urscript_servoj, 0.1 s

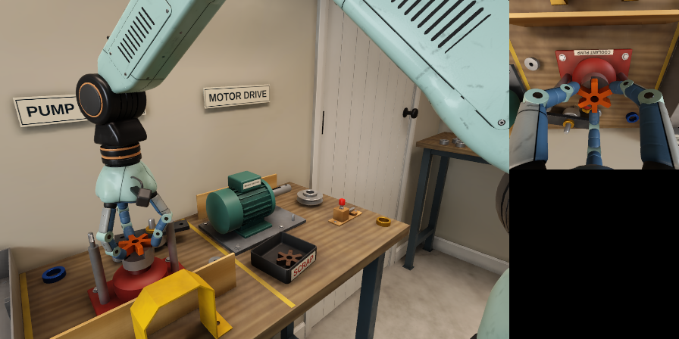R joints -26 31 92 -4 50 -34, 473 240 106, 0 1 -100, 46 89 1, 51, tips 0 -33 146, 29 17 146, -29 17 146. Torso joints 283. Base. Camera -28 329 390, 77 -55 -31, -58 -81 -2
servoj([-0.4594, 0.5478, 1.6011, -0.0693, 0.8740, -0.5954])
rq_move(164)
set_thumb([0.000, -0.033, 0.146])
set_index([0.029, 0.017, 0.146])
set_middle([-0.029, 0.017, 0.146])
set_torso([0.283])
set_base([0.000, 0.000, 0.0000])

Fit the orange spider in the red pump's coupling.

servoj([-0.4589, 0.5563, 1.6026, -0.0698, 0.8646, -0.5950])
rq_move(190)
set_thumb([0.000, -0.021, 0.143])
set_index([0.013, 0.008, 0.140])
set_middle([-0.013, 0.008, 0.140])
set_base([0.000, 0.000, 0.0001])
